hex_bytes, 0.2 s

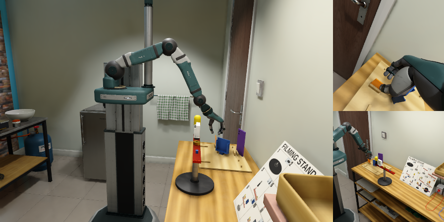R 321 401 1247, 1 99 10, 99 0 -14, 25, tips 15 27 124, 24 66 125, 7 66 126. Base. Camera 511, 0 21 98, 100 -2 0

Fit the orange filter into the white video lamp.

7F181D8F5800800800D3A8008008008007F3801800800800800800800
